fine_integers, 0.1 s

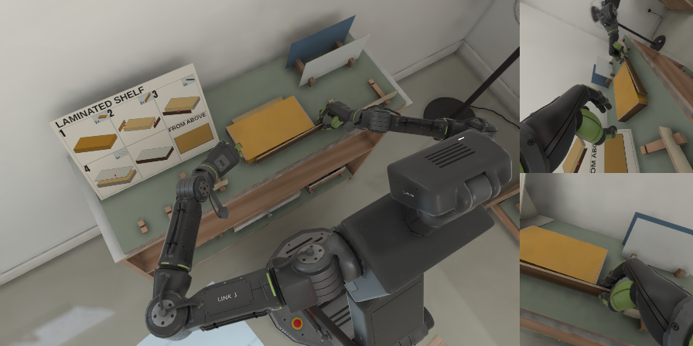R 453 -148 50, 15 40 -91, 99 -6 14, 0, tips 15 38 123, 22 52 125, 7 53 126, -10 43 56, -22 42 51. L 455 217 167, 51 -18 -84, -9 96 -26, 34, tips 15 -22 124, 23 -71 126, 6 -72 125, -10 -40 66, -21 -39 59. Base. Camera 24 417 1222, 30 -23 -93, -50 -86 5
45314,-14797,5047,-20820,-20151,-5811,0,1503,3774,12327,2206,5219,12546,713,5250,12552,-978,4303,5600,-2193,4216,5074,45503,21680,16710,-2082,25906,-3169,3412,1475,-2216,12415,2341,-7097,12560,642,-7160,12504,-975,-4038,6569,-2113,-3875,5924,0,0,0

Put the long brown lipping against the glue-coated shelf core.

45439,-14814,5069,-20961,-20149,-6094,0,1698,5473,11661,2106,4219,12146,578,4438,12125,-994,4288,5591,-2161,4221,5074,45527,21687,16720,-2081,25906,-3169,3395,1501,-2202,12414,2337,-7093,12562,638,-7184,12514,-978,-4042,6587,-2086,-3876,5924,0,9,3
